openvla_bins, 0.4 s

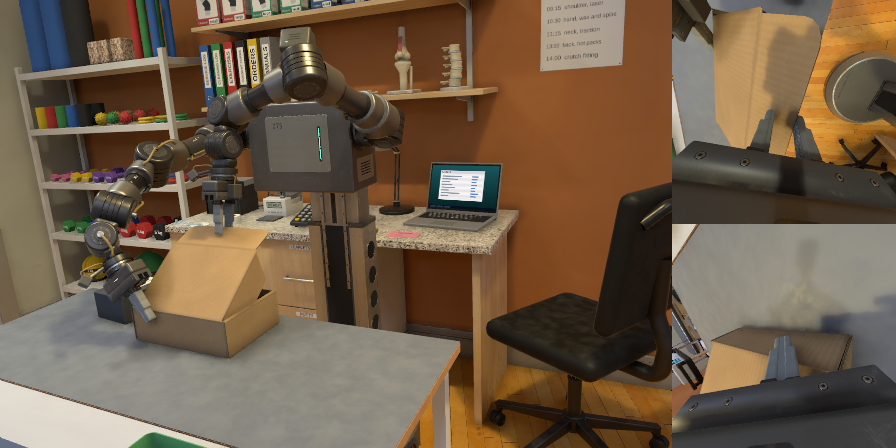R -426 210 1247, 55 83 -10, -70 52 49, 0. L -281 13 1373, -1 100 8, 46 -6 88, 27. Base. Camera 546, -7 -97 -24

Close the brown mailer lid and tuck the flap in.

128 128 128 128 128 128 0 127 148 129 84 126 150 61 128 128 128
